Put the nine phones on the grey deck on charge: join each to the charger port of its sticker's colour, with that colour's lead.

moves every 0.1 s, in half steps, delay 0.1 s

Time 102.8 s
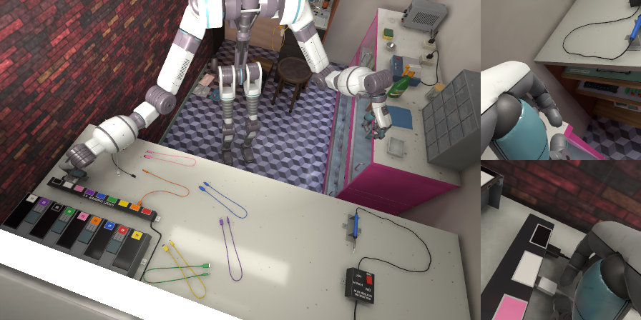C560 R314777381496599490409501541005t524540634i526576635m508555593e409728468 L665727422500600500446500584002t524458633i527425635m509446593e637739535

Rt500505500
Ri500495500
Rt500503500i500495500
Rt500503500i500495500
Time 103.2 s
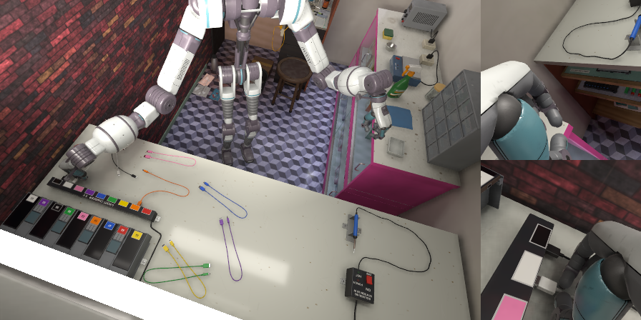C560 R314776381496599490409501541000t524544633i527571635m508555593e409728468 L665727422500600500446500584002t524458633i527425635m509446593e637739535

Rt501504500i501495500
Rt501504500i501495499
Rt500505500i501495499
Rt500505499i501495498
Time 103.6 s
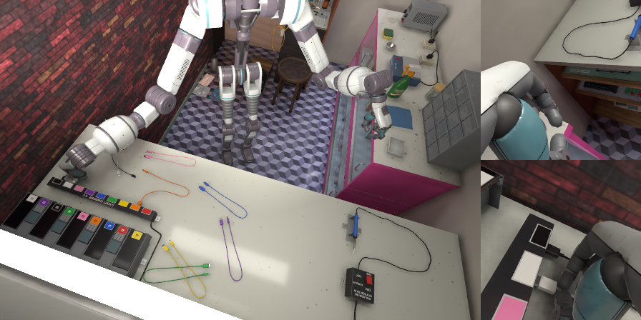C560 R314776381496599490409501541000t524547634i528567636m508555593e409728468 L665727422500600500446500584002t524458633i527425635m509446593e637739535

Rt500503498i500496498
Rt501508495i501491495m501500497
Rt502513492i503487492m501499496
Rt502514491i503486491m500500496
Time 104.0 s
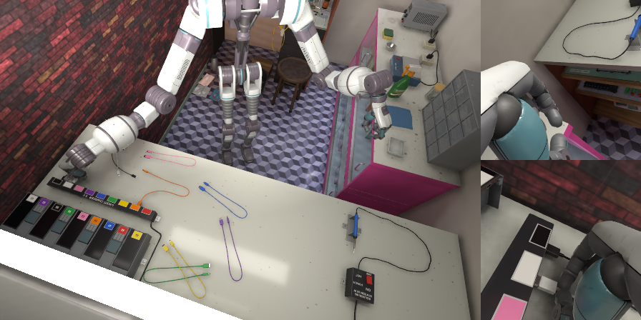C560 R314777381496599490409501541000t524549634i528564635m509555591e409728468 L665727422500600500446500584002t524458633i527425635m509446593e637739535

Rt502514492m500500496
R499494498m500500496
R499488498m500500496
R498492494m500500496
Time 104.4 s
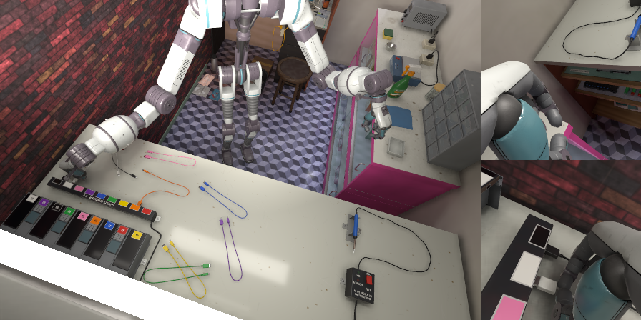C560 R314776381496599490409501541000t524550633i528564635m509554586e409728469 L665727422500600500446500584002t524458633i527425635m509446593e637739535

R499500490m500500496
R498504488m500500496
R498502486
R497500482m500501498
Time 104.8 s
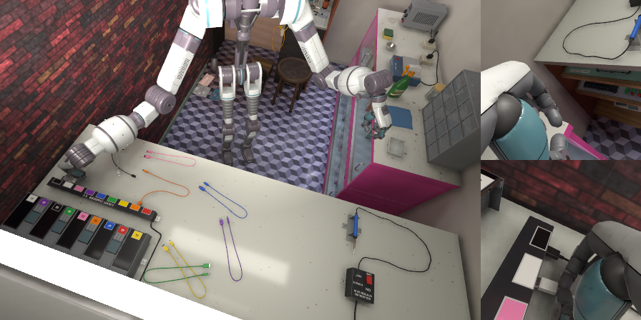C560 R313775380496599490409501541000t524550633i528564635m509554581e409727468 L665727422500600500447500585002t524458633i527425635m509446593e637739535

R498500480
R498502480m500501499
R498504480
R497502484
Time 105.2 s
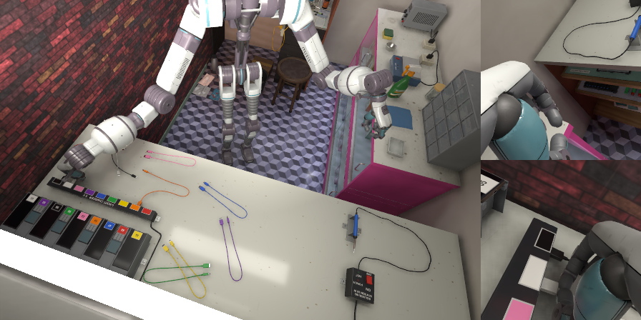C560 R313775378496599490409501541000t524550633i528564635m509556579e408726466 L665727422500600500447500584002t524458633i527425635m509446593e637739535

hold
hold
hold
R499500484
R499502482
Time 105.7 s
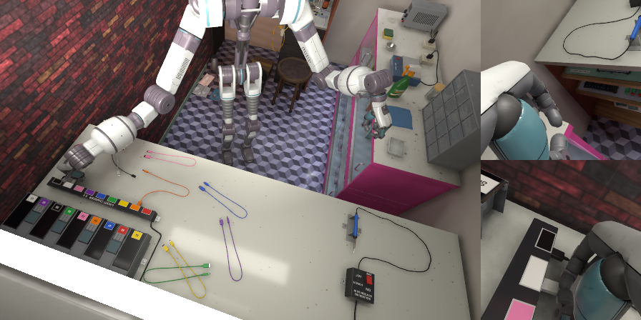C560 R313775378496599490409501541000t523550633i528564635m509556579e408725466 L665727422500600500447500584002t524458633i527425635m509446593e637739535

hold
R499500482
hold
hold
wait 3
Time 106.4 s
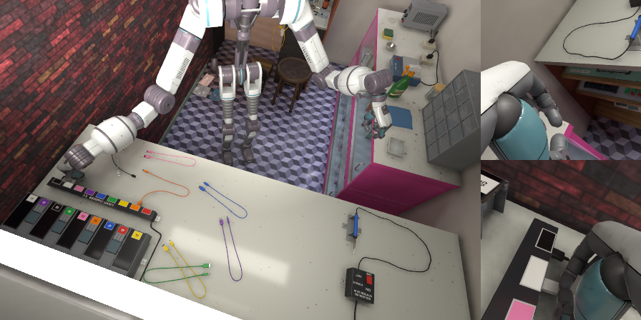C560 R313775378496599489409501541000t523550633i528565635m509556579e408725466 L665727422500600500447500584002t524458633i527425635m509446593e637739535

R500500481
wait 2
R501500489
R501500498
hold
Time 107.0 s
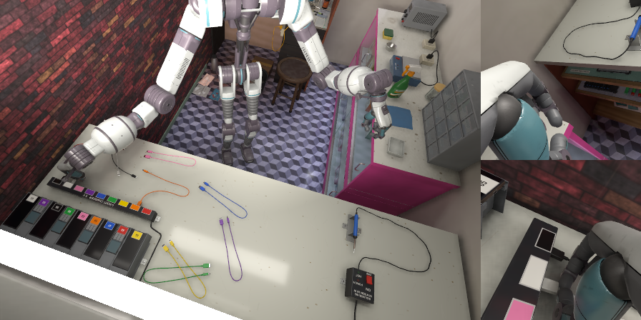C560 R313775378496599489409501541000t523551633i528565635m509556579e409726466 L665727422500600500446500584002t524458633i527425635m509446593e637739535

R500500494
hold
hold
R501500498
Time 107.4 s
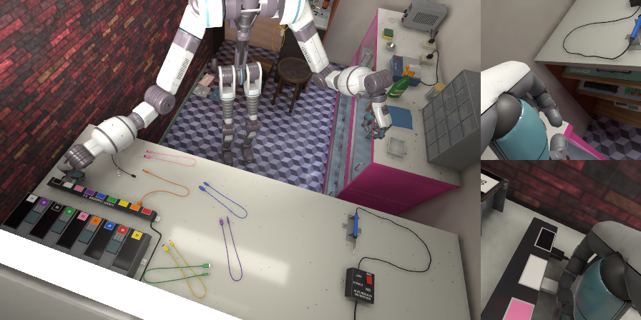C560 R313776379496599490409501541000t523551633i528565635m509556579e409726466 L665727422500600500446500584002t524458633i527425635m509446593e637739535

R502500501
Rt502507495i501493495m500499503
Rt501496499i499505499m500500507
Rt501489501i499513500m500499512
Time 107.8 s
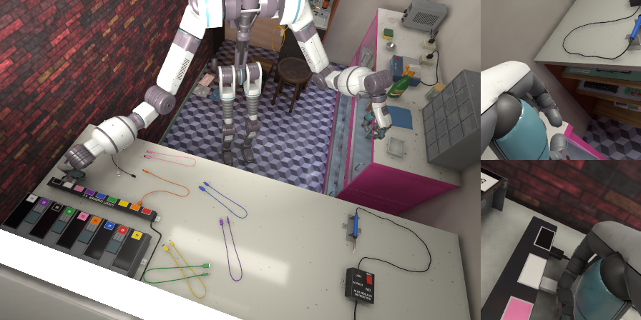C560 R313776379496599490409501541000t523550633i528565635m509555581e409727467 L665727422500600500446500584002t524458633i527425635m509446593e637739535

Rt501488501i498514501m500499510
R500500500t501490501i499510501
Rt500496500i499503501m500500503
Rt500499500
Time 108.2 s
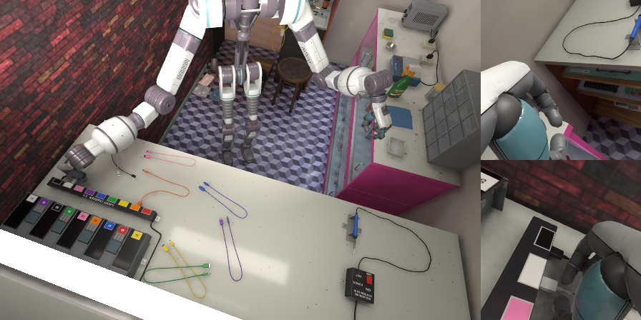C560 R313776379496599490409501541008t525538633i526579635m509554592e409727467 L665727422500600500446500584002t524458633i527425635m509446593e637739535

R500496500t500501500i500499500
R502476501t500501500
R502454501
R501428502
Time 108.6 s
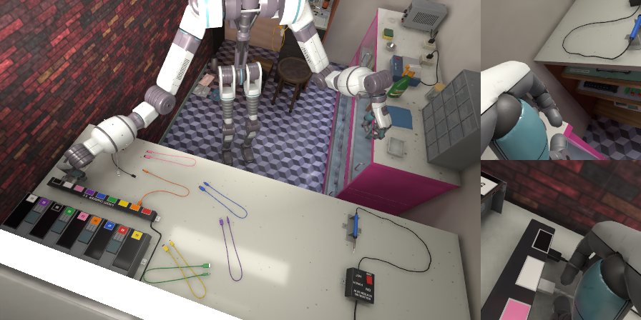C560 R314773379496599490409501541008t524538633i526579635m509554593e409727467 L664727422500600500446500584002t524458633i527425635m509446593e637740535

R501412504
R501414502
R502428501
R500446500e488486495
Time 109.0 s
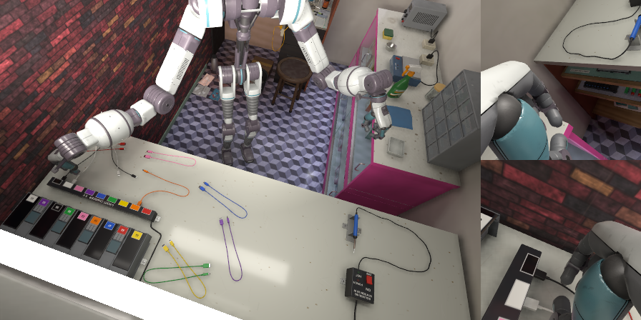C560 R314755380496599490409500541007t524538633i526579635m509554593e408725466 L665727422500600500446500584002t524458633i527425635m509446593e637739535

R499460498
R498478501
hold
R500500500
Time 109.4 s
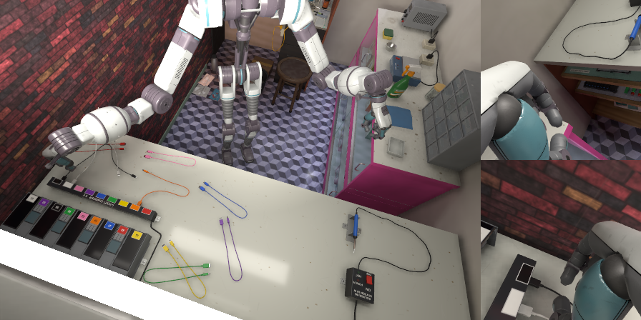C560 R314748380496599490409500541007t524538633i526579635m509554593e406723465 L665727422500600500446500584002t524458633i527425635m509446593e637739535

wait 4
R498500501
hold
hold
hold
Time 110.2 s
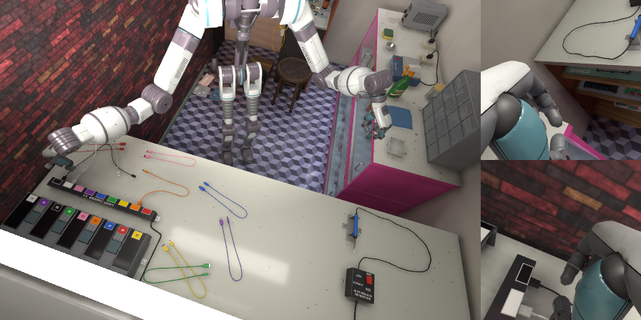C560 R313748380496599490409501541007t524538633i526579635m509554593e406723465 L665727422500600500446500584002t524458633i527425635m509446593e637739535

B504498500
B515492500
B529485499
B539481499
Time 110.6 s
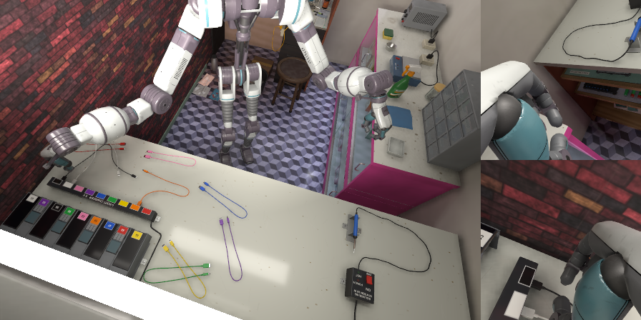C560 R313747377496599489409501541007t524538633i526579635m509554593e405723462 L664727419500600499446501584002t524458633i527425635m509446593e636739533

B541480499
B534484500
B520490500
hold
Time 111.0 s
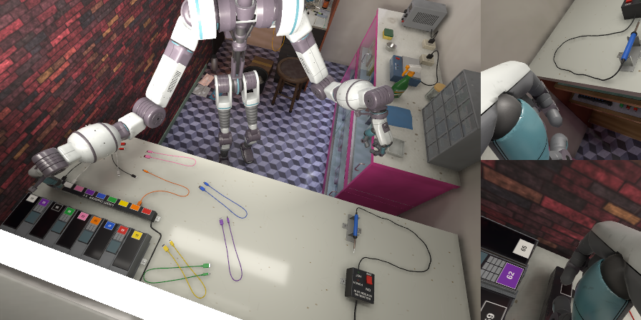C560 R307750357497600491409500541007t524538633i526579635m509554593e401723445 L658728398500600501447499585002t524458633i527425635m509446593e632739515

hold
hold
hold
hold
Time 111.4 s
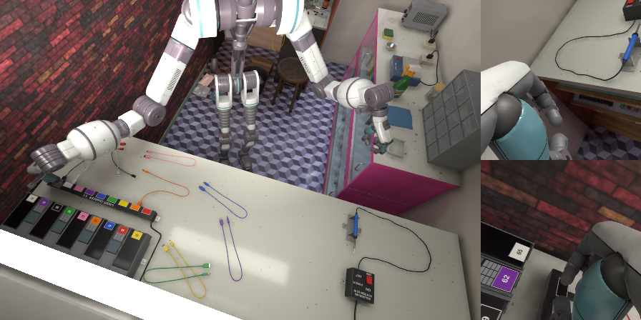C560 R308747360496599490409501541007t524538633i526579635m509554593e400723444 L659727401500600500447500585002t524458633i527425635m509446593e631739514

hold
hold
hold
hold
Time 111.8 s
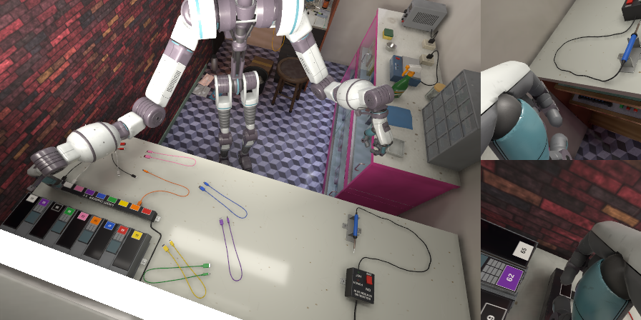C560 R307748359496599490409501541007t524538633i526579635m509554593e400723443 L659727400500600500447500585002t524458633i527425635m509446593e631739513

hold
R516504510500496500500i500499500
R533506527500492500500t500502499i501497499m500500498
R554510548500484500500t500501500i500499500m499500500
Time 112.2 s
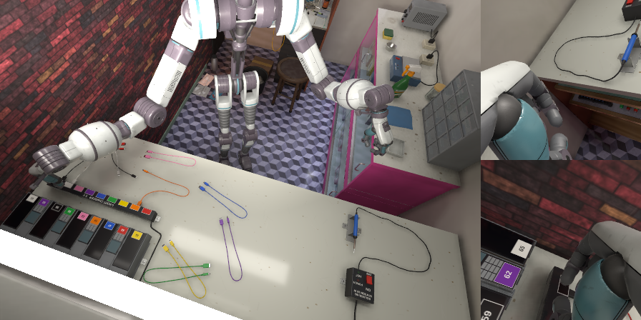C560 R310749360496599490408501539007t524538633i526578635m509554593e401724445 L659727400500600500447500585002t524458633i527425635m509446593e631739513

R571510560500474500500
R584518570502464499500m500500501
R590526575502458499500e540582615
R590534575502454499500e538574624
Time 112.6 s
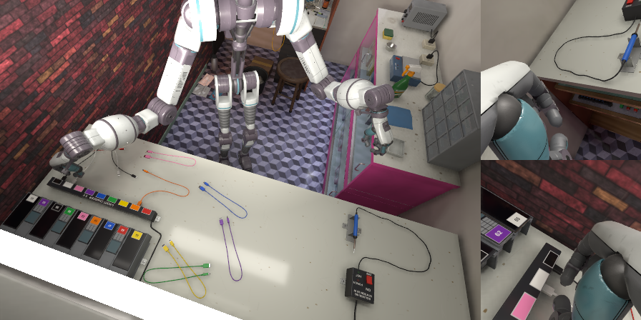C560 R325751374498599489402500519006t524539633i526577635m508554593e409740461 L659727400500600500447500585002t524458633i527425635m509446593e631739513

R585540574501454498500e537562622
R579542568501460498500t500499500e536550612
R568542559501468498500e534538598
R556542546501476498500e531526580
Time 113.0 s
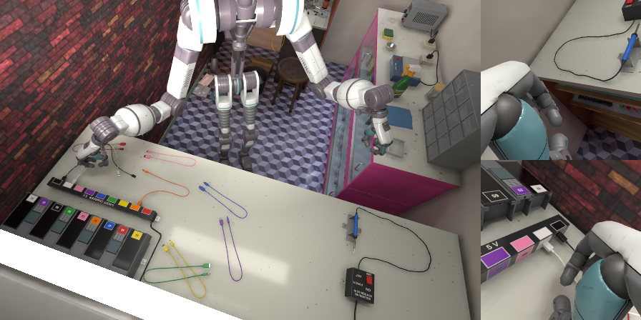C560 R343759389501599490401500488006t524539633i526577635m509554593e417754487 L659727400500600500447500585002t524458633i527425635m509446593e631739513

R544538535499484498500e528518563
R530532524499490498500
R520528517
R509514508
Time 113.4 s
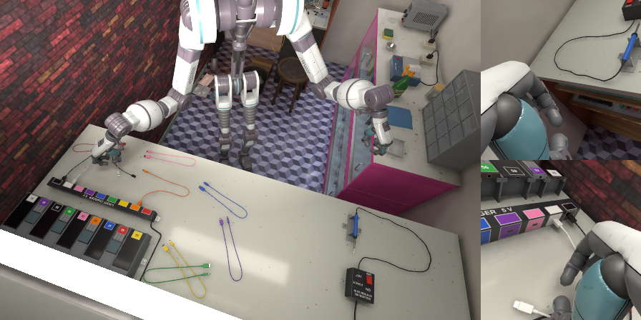C560 R352767397503599489403500477007t524539633i526577635m509554593e424759503 L659727400500600500447500585002t524458633i527425635m509446593e631739513

hold
hold
R507508489499500502500t500499500i500501500
R514518479498500507500
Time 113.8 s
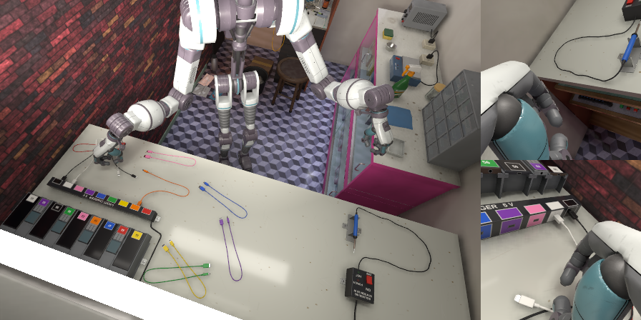C560 R353769396502599489403500477007t524538633i526578635m509554593e425760503 L659727400500600500447500585002t524458633i527425635m509446593e631739513

R520526475497502511500i500501500
R520528475497502511500
R514530479497500509500
R509528487e492500515
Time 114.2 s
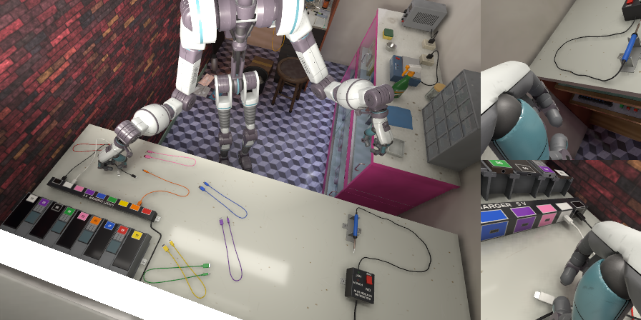C560 R356774391496599488403493478008t524538633i526578635m509554593e428761503 L659727400500600500447500585002t524458633i527425635m509446593e631739513

R503522495e482498516
R498516499e490498509
R497508497
R493504496
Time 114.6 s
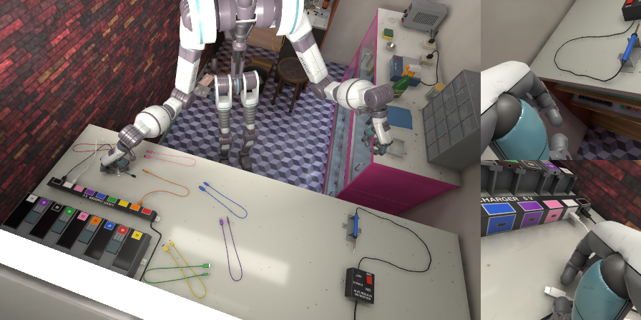C560 R356778390494599487403491478009t524537633i526579635m509554593e427761505 L659727400500600500447500585002t524458633i527425635m509446593e631739513

R489506497
R489508497
R495510497t500502500
R500512500
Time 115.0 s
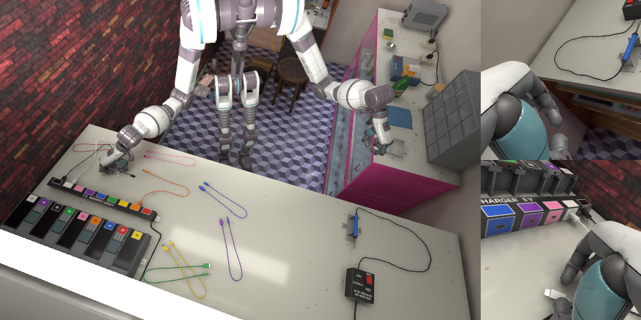C560 R355778390495599487403492478009t524536633i526579635m509554593e426760505 L659727400500600500447500585002t524458633i527425635m509446593e631739513

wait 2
Rt501501502
hold
Rt500499502i500498500
Rt500500501i500499500
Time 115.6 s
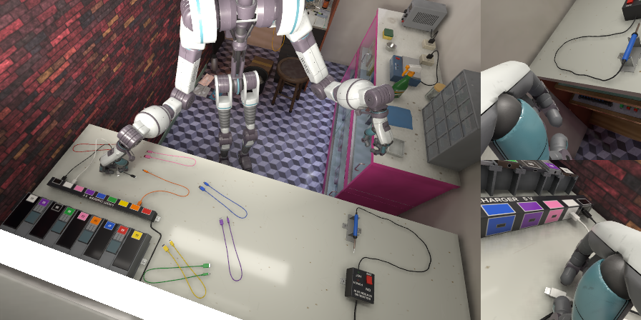C560 R356778390495599487403492478008t524538633i526578635m509554593e427760505 L659727400500600500447500585002t524458633i527425635m509446593e631739513

Rt500504499i501495498m500500498
Rt500499501i500497500m500501500
Rt500503500i500496499m500500499
Rt500499501i500500501m500500501
Rt500503500i500497499m500500499
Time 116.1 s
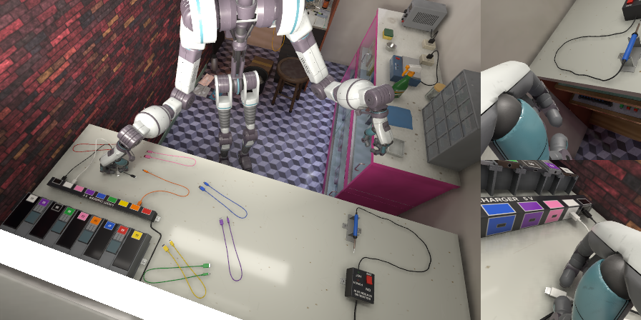C560 R356778390495599487403492478005t524538632i527574635m509554592e427760505 L659727400500600500447500585002t524458633i527425635m509446593e631739513

Rt500500501i500500501m500500501
Rt501505500i501496499m500500499
Rt500501501i500499500m500500501
Rt501505500i501496498m500500498
Rt500504502i499504501m500500501
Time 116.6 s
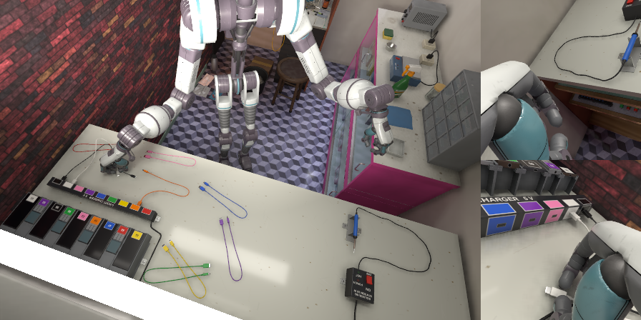C560 R356778390495599487403492478004t524539632i527571635m509554592e427760505 L659727400500600500447500585002t524458633i527425635m509446593e631739513

hold
Rt500504502
hold
Rt500504501
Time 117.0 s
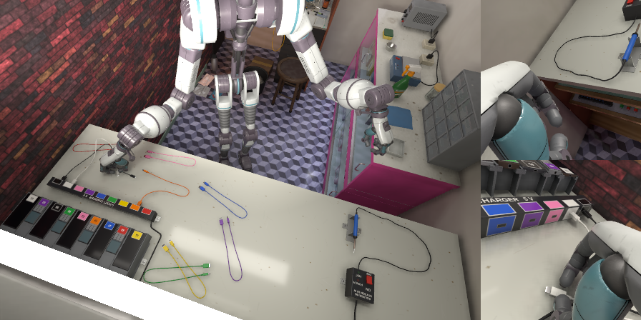C560 R356778390495599487403492478004t524541633i527575635m509554593e427760505 L659727400500600500447500585002t524458633i527425635m509446593e631739513

hold
hold
hold
R494510500t500503500i500499500
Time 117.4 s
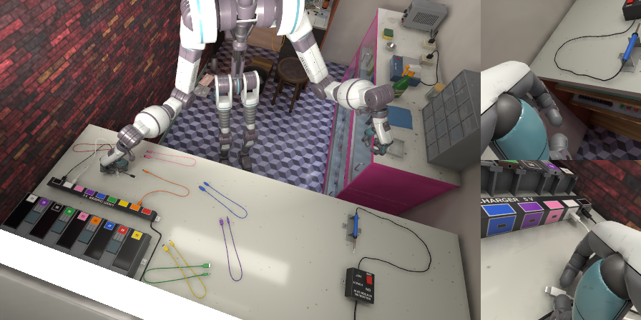C560 R356778390495599487403492478003t524541634i527575635m509554593e427760505 L659727400500600500447500585002t524458633i527425635m509446593e631739513

Rt500501500i500496500
Rt500500499i501495500
Ri501495500
Ri501495500
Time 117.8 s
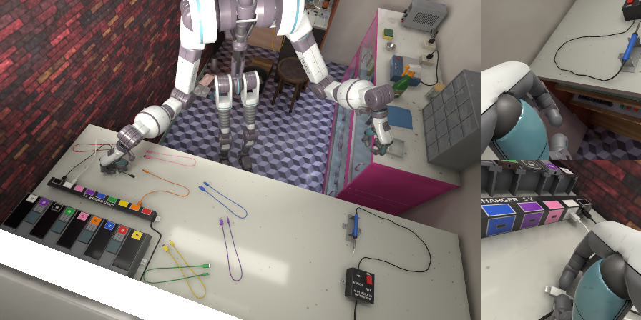C560 R356778390495599487403492478002t524540633i527571636m509554593e427760505 L659727400500600500447500585002t524458633i527425635m509446593e631739513

Rt500500501i500495500
Ri500495500
Rt500504500i500497498m500500499
R498508501t501506499i501496497m500500497
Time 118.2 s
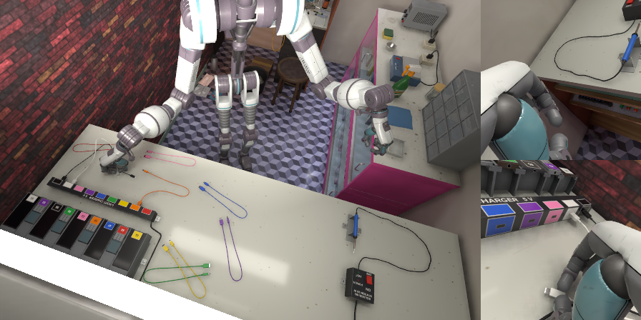C560 R355778390494599487403492478001t524539633i527567636m509554593e427760505 L659727400500600500447500585002t524458633i527425635m509446593e631739513

hold
R498504499m500500497
R498500499t500506499m500500497
R498494499t501507498i501495497m500500497
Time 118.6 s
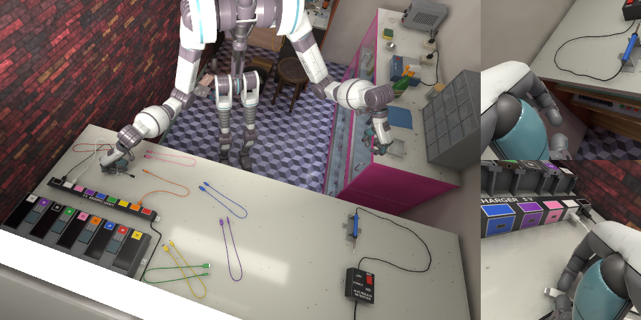C560 R355778390494599487403492478000t524540633i528567636m509554589e427760505 L659727400500600500447500585002t524458633i527425635m509446593e631739513

R498478501
R500458500t501508497i501493496m500500497
R501462502
R501482502
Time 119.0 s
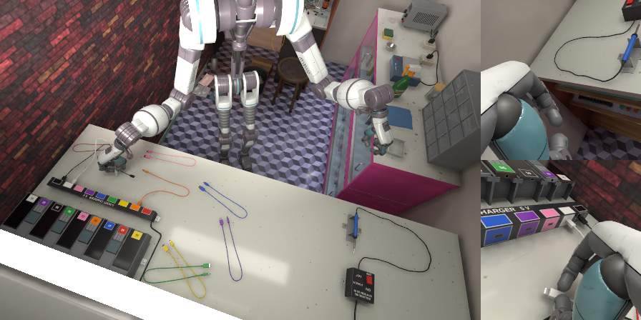C560 R355772390494599487403491478000t524541633i527567636m509555586e426760504 L659727400500600500447500585002t524458633i527425635m509446593e631739513

Rt501509496i502492495m500500498
hold
Rt501511496i502491495m500500498
R500512500502500493500
